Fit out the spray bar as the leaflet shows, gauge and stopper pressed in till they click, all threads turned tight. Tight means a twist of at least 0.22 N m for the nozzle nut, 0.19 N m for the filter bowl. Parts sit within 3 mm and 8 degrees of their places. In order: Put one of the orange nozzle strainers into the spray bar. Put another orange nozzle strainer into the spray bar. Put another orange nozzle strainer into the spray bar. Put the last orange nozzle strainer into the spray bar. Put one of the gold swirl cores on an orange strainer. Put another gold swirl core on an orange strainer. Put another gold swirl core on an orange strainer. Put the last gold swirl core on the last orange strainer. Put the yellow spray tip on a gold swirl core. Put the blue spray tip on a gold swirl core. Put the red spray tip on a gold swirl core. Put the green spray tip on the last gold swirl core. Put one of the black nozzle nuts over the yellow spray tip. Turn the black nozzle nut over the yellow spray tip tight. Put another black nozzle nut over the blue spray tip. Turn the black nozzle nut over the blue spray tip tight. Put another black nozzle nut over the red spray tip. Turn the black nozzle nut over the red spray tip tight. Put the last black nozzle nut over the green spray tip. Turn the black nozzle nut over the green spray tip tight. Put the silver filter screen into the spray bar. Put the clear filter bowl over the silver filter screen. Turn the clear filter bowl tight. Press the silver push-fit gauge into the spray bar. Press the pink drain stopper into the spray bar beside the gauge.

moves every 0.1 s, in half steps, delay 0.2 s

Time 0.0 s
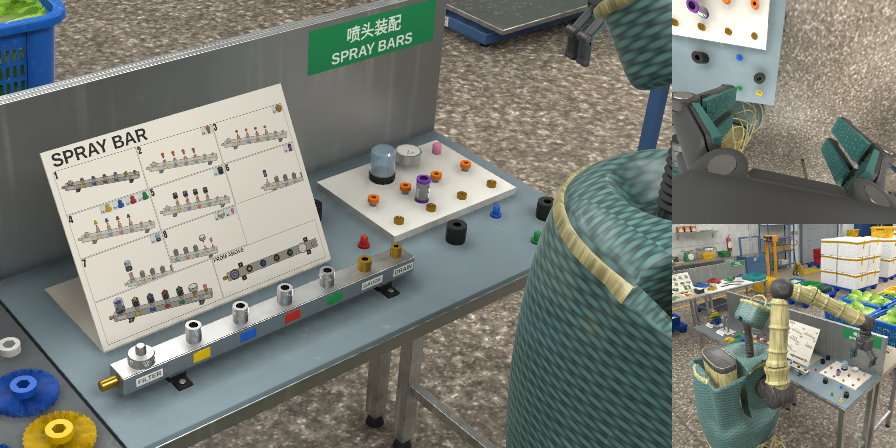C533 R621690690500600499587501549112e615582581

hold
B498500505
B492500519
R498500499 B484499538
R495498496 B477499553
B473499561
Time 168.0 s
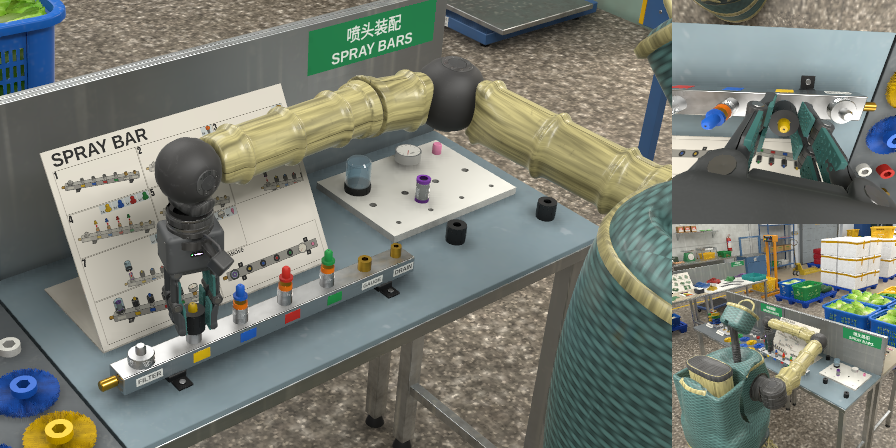C533 R460741568501600500405501469031e551689645

R500498500500606503500e503486500
R499498499500606503500e503486500
R499498499500604503500e503484500
R499498499500582503500
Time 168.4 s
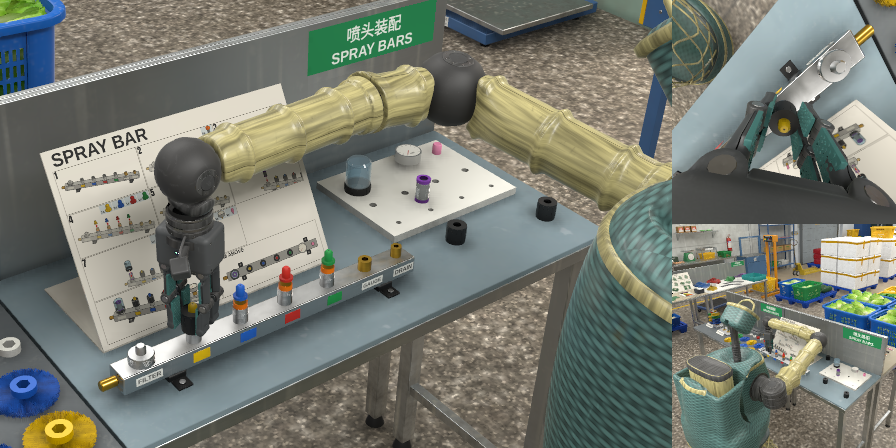C533 R460741568501600500411501545031e551686645

R500498500500540503500
hold
hold
R499496499501544501500e500498500
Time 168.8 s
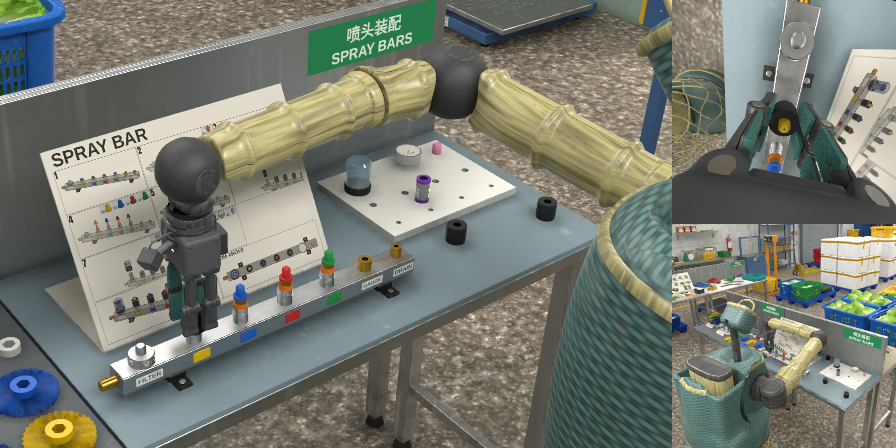C533 R460741568501600499449501586031e552684645

R499496499501588501500
R499496499500604503500e503478497
R499496499501604501500e503482497
R499496499501606501500e503482497
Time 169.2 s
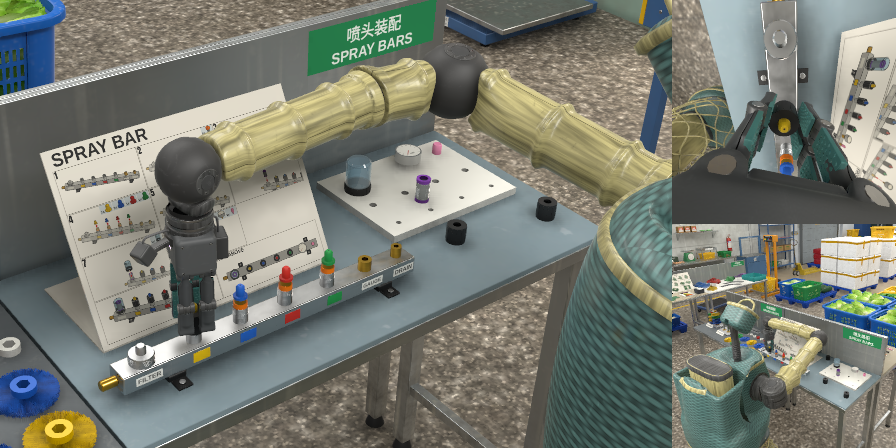C533 R460741568501600499478501597031e552682645

R499496499501606501500
R499496499501606501500e502472494
R499496501501604501500e502476494
R499496501501604501500e502476494
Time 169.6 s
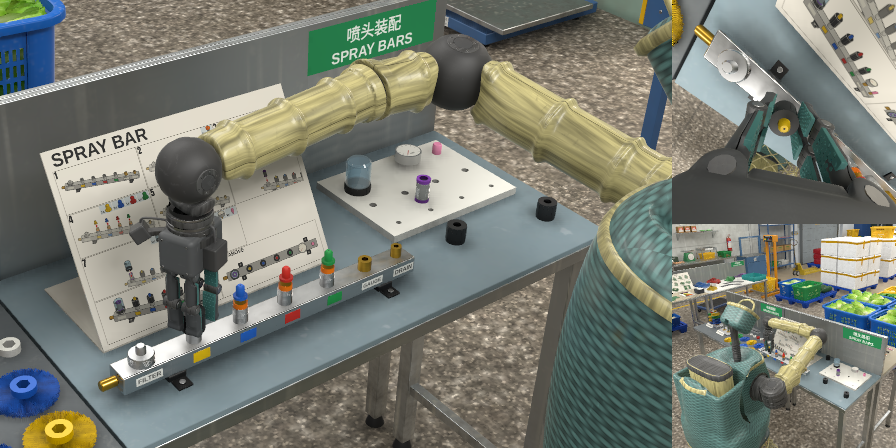C533 R460742568501600499553500585031e553678644

R499496501501606501500e502470491
R497496500501606501500e501470490
R497496500501600501500
R499496501501572501500e502474491
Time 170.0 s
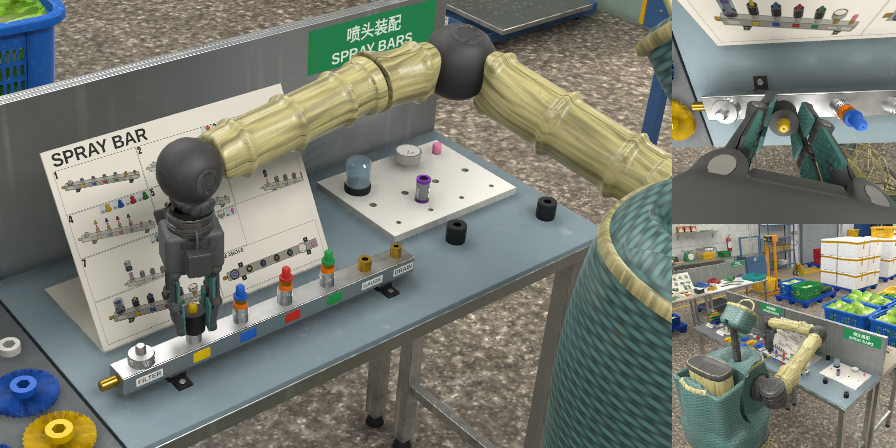C533 R460742568500600499597500523031e553674643

R499496501501540501500
R499496501501516501500
hold
hold
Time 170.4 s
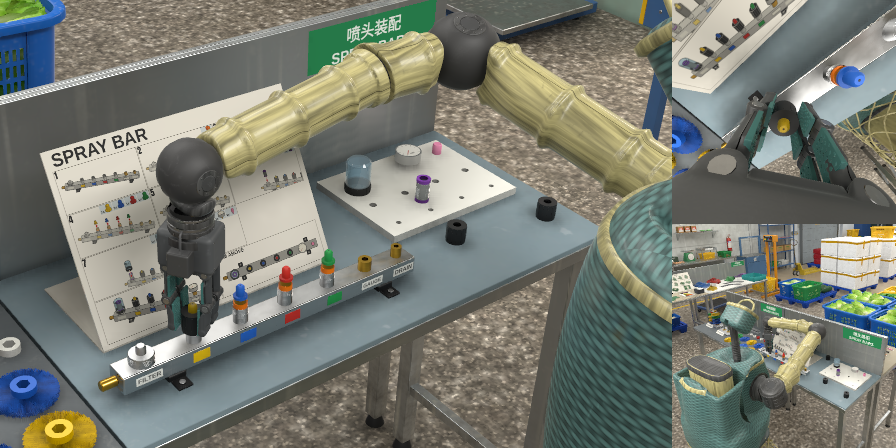C533 R460742568500600499595500470031e554669642

R499496501503500500510
hold
R500496500
hold
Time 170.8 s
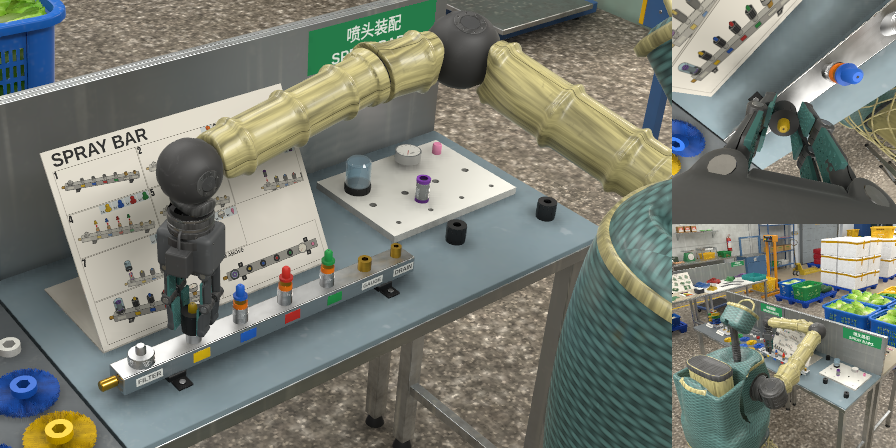C533 R460742568500600500595500468033e554669642

R500500500500494500500
R500500500500472500500e499512504
R501500499500446500500e498524509
R501500499500420500500
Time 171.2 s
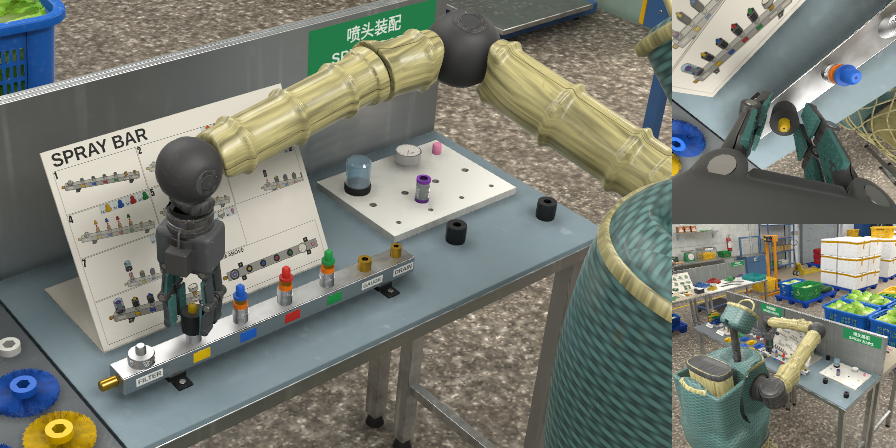C533 R460741568500600500595500469041e554668641

R500500500500404500500e498522506
R500500500501398499500e496530507
R500502500501396499500e495532506
R499500499500394500500
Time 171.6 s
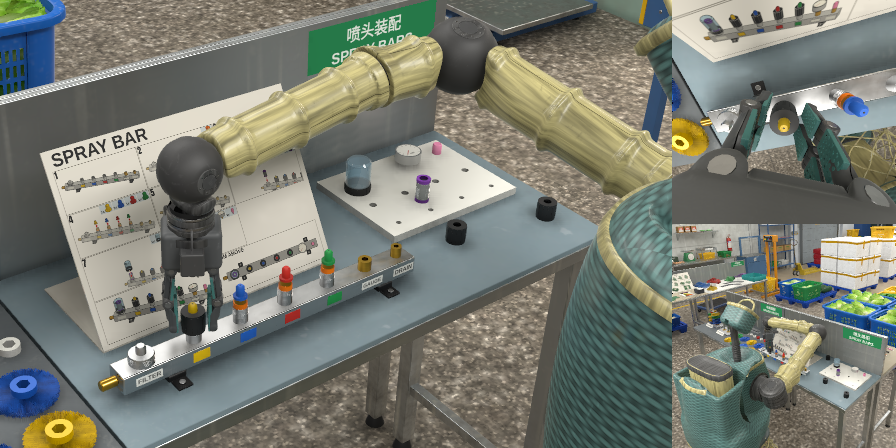C533 R460741568499600500597501523041e553673643

R501498499500394500500e497518503
R501498499501396499500e497522503
R500502500501396499500e497522503
R499500501500396500500e497518503
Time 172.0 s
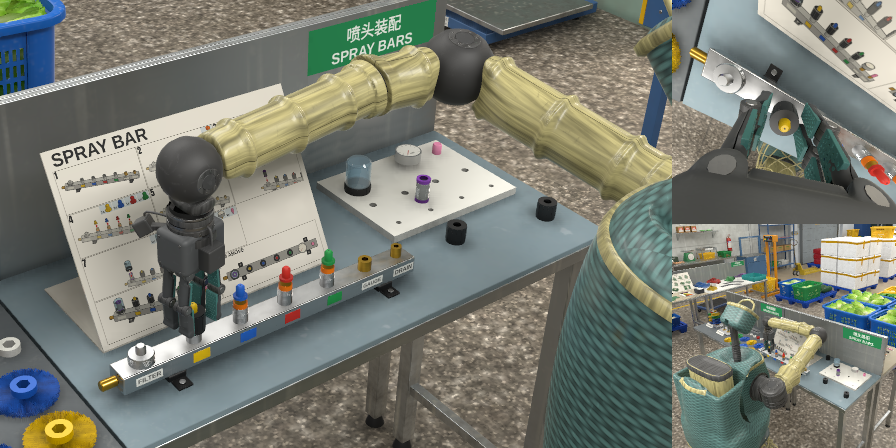C533 R460741568500600500553500585041e553678644

R500500500500394500500e497518503
R500500500500396500500e497520503
R500500500501396499500e497516500
R500500500503394500500e497516500
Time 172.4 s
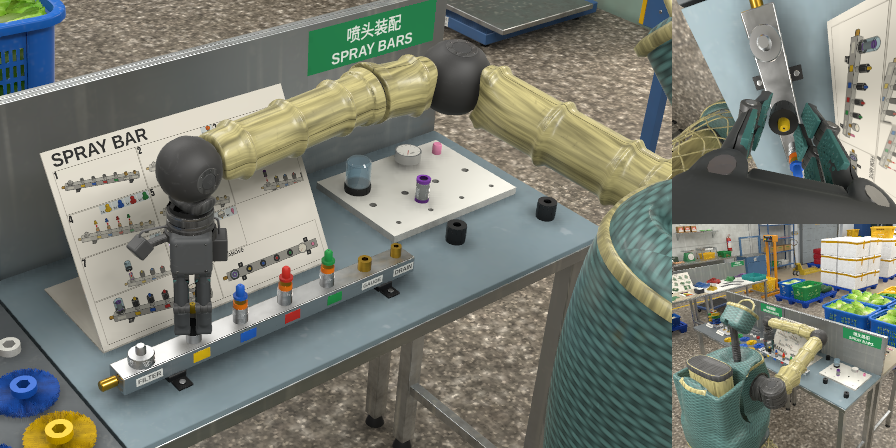C533 R460741568500600500478500597041e552682645

R501500499500394500500e499514501
R501500499500396500500e499512501
R500500500500396500500e499514501
R500498500500396500500e497514500
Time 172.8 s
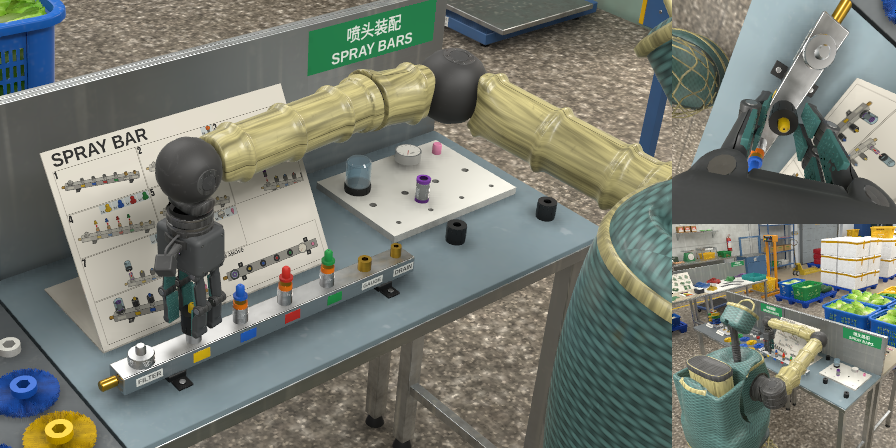C533 R460741568500600500416500554041e552686645

R500500500500396500500e497512500
R500500500500394500500e497514500
R501500499501394501500e497514500
R500500500501396501500e497514500
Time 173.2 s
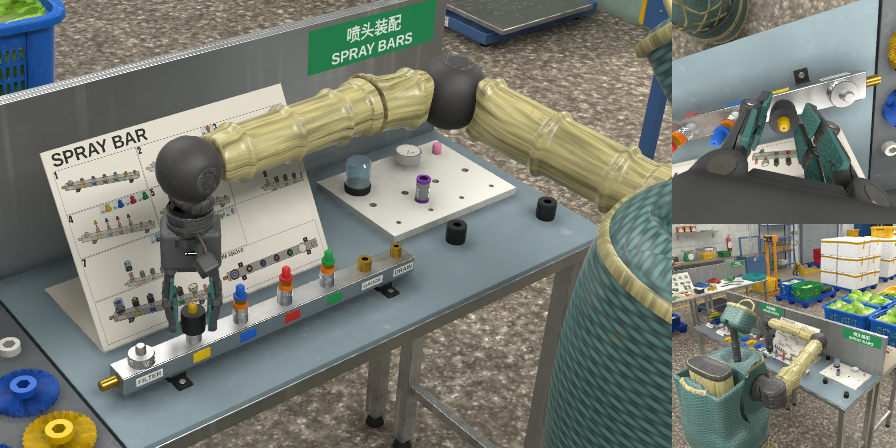C533 R460741568500600500402500479041e552689646

R500500500501396499500e499508499
R500500500501396499500e499506499
R501500499500394500500e497512500
R500498500500394500500e500512503
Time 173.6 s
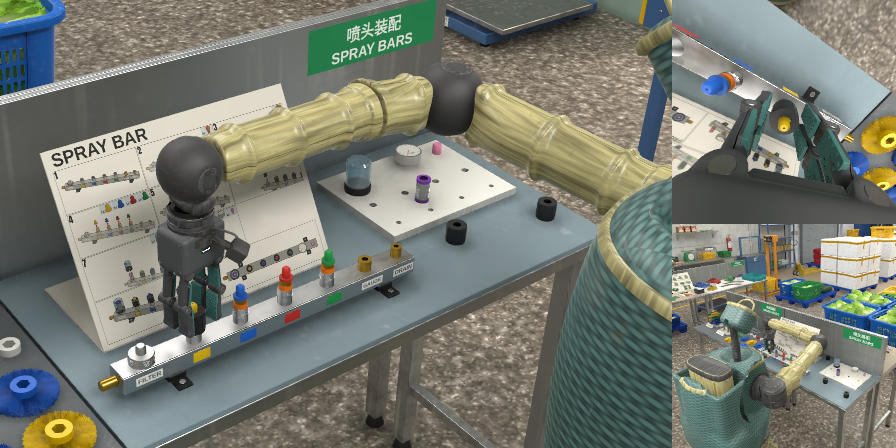C533 R460741568500600500445500416041e551691646

R500502500500400500500
R499500499500430500500e500506500
R500498500500462500500
R500500500500484500500
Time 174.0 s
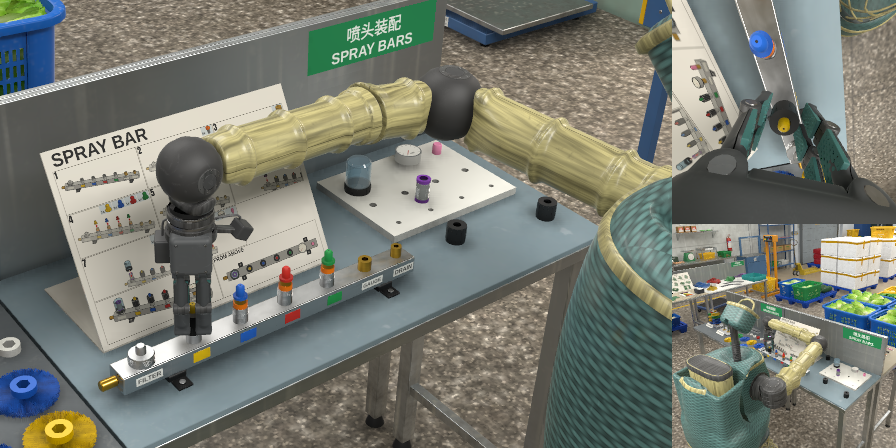C533 R460741568500600500519500402041e551693646

hold
hold
R501498499500500500482
hold
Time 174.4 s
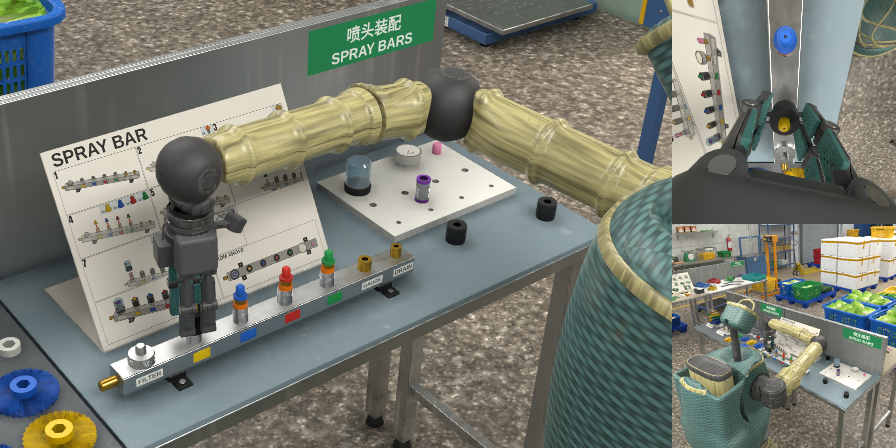C533 R460741568500600499537500407041e551694646

R500500500
hold
R500500500500506500500
R500500500500528500500e499502499
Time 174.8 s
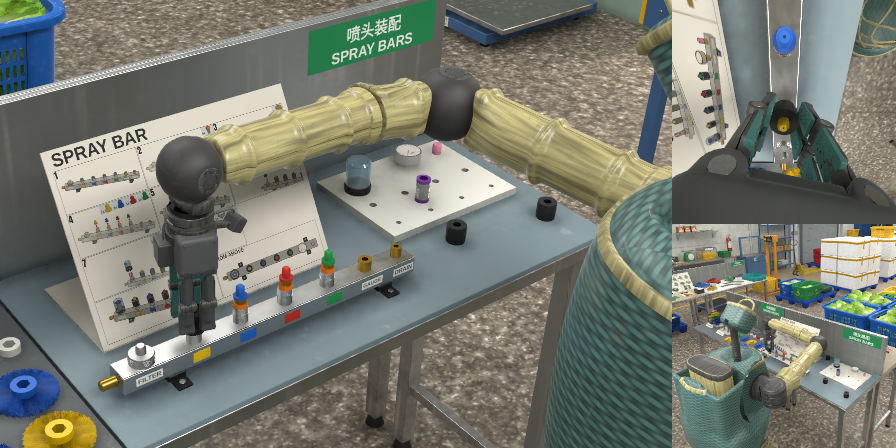C533 R460741568500600499537500407031e551694646

R500500500500554500490
R500500500500578500500e500496500
R500500500500596500500e500496500
R500500500500604500500e501488499
